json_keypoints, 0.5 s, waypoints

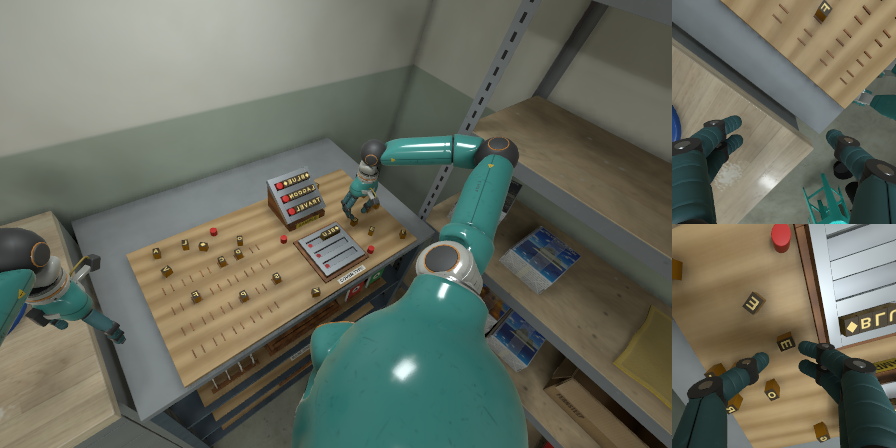R 362 -481 922, 1 0 -100, 50 87 0, 32, tips 0 -25 145, 12 24 147, -12 24 147. L 525 220 1032, 0 0 -100, -94 -33 0, 93, tips 0 56 145, 12 -54 147, -12 -54 147. Base. Camera 82 196 1657, 30 -59 -75, -80 -58 14
{"right": {"points": [360.9, -480.2, 1041.5, 349.5, -503.2, 921.5, 375.2, -458.4, 921.6], "thumb": [0.0, -25.0, 145.0], "index": [11.5, 23.7, 146.8], "middle": [-11.5, 23.7, 146.6]}, "left": {"points": [525.1, 219.8, 1152.3, 472.2, 200.9, 1032.2, 578.5, 238.2, 1032.4], "thumb": [0.0, 55.7, 145.4], "index": [11.5, -54.0, 146.8], "middle": [-11.5, -54.0, 146.8]}, "base": [0.0, 0.0, 0.000]}

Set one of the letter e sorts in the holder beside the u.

{"right": {"points": [361.8, -480.3, 1034.4, 351.0, -499.5, 914.5, 373.6, -463.1, 914.3], "thumb": [0.0, -18.0, 146.0], "index": [11.5, 15.7, 146.8], "middle": [-11.5, 16.2, 146.6]}, "left": {"points": [525.1, 219.8, 1152.4, 471.9, 200.9, 1032.3, 578.8, 238.4, 1032.5], "thumb": [0.0, 55.9, 145.1], "index": [11.5, -55.2, 146.7], "middle": [-11.5, -55.2, 146.7]}, "base": [0.0, -0.2, 0.000]}
